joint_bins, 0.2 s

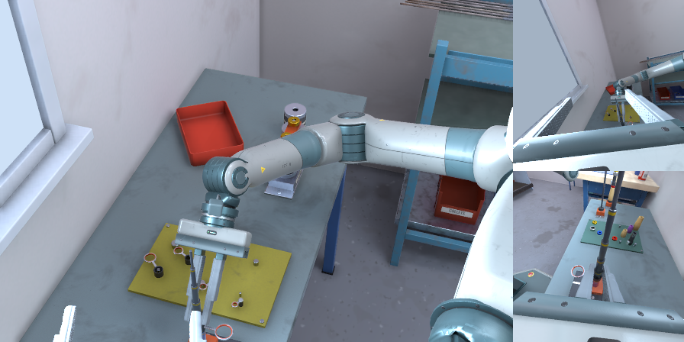R joints 67 14 -71 96 -84 62 -35, 524 188 120, -22 73 -65, 96 29 0, 19. L joints 21 61 49 118 -58 87 -18, 412 428 480, 60 -78 -17, -80 -58 -17, 128. Torso joints 612. Base. Camera 69 715 1097, 39 -63 -67, -85 -53 0

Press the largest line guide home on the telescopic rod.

125 129 127 127 126 126 125 38 128 128 128 128 128 128 128 255 128 128 128 128
